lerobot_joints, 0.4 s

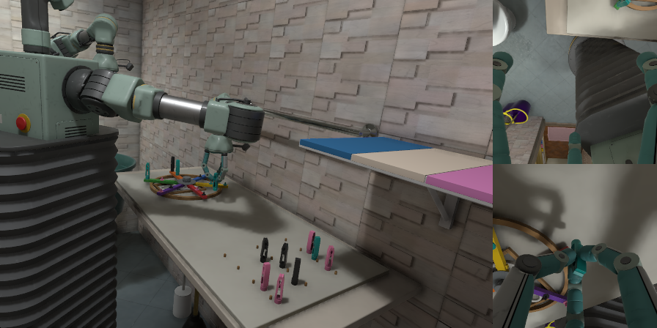R joints 56 82 -57 125 -132 114 9, 338 -414 947, -2 -1 -100, -100 8 2, 7, tips 0 -7 145, 12 7 145, -12 7 145. L joints 107 20 -68 120 -110 132 -31, 326 53 1166, 0 0 -100, 0 -100 0, 142, tips 0 82 147, 71 -41 147, -71 -41 147. Torso joints 383. Base. Camera -641 -867 1279, 91 33 -25, 36 -93 10
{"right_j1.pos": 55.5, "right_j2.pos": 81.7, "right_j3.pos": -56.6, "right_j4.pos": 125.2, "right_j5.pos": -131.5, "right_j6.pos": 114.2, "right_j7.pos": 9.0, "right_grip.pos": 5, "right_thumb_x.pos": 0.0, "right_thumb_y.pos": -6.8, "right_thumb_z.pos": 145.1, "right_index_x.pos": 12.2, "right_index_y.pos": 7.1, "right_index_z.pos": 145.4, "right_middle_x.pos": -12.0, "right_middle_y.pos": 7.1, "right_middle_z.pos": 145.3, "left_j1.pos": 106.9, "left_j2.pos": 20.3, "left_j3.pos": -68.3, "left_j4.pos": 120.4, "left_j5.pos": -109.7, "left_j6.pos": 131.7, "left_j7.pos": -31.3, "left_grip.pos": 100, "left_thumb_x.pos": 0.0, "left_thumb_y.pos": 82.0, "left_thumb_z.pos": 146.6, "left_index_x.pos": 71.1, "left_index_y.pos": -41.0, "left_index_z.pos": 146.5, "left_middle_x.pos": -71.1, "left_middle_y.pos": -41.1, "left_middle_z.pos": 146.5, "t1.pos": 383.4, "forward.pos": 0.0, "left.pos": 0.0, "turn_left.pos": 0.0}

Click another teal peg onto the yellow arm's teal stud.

{"right_j1.pos": 70.6, "right_j2.pos": 62.2, "right_j3.pos": -67.0, "right_j4.pos": 110.7, "right_j5.pos": -139.4, "right_j6.pos": 124.7, "right_j7.pos": -15.3, "right_grip.pos": 0, "right_thumb_x.pos": 0.0, "right_thumb_y.pos": 5.2, "right_thumb_z.pos": 138.1, "right_index_x.pos": -7.8, "right_index_y.pos": -2.9, "right_index_z.pos": 133.4, "right_middle_x.pos": 6.9, "right_middle_y.pos": -2.1, "right_middle_z.pos": 133.3, "left_j1.pos": 106.9, "left_j2.pos": 20.3, "left_j3.pos": -68.2, "left_j4.pos": 120.5, "left_j5.pos": -109.6, "left_j6.pos": 131.7, "left_j7.pos": -31.1, "left_grip.pos": 100, "left_thumb_x.pos": 0.0, "left_thumb_y.pos": 82.0, "left_thumb_z.pos": 146.6, "left_index_x.pos": 71.1, "left_index_y.pos": -41.0, "left_index_z.pos": 146.5, "left_middle_x.pos": -71.1, "left_middle_y.pos": -41.1, "left_middle_z.pos": 146.5, "t1.pos": 383.1, "forward.pos": -0.1, "left.pos": 0.0, "turn_left.pos": 0.0}
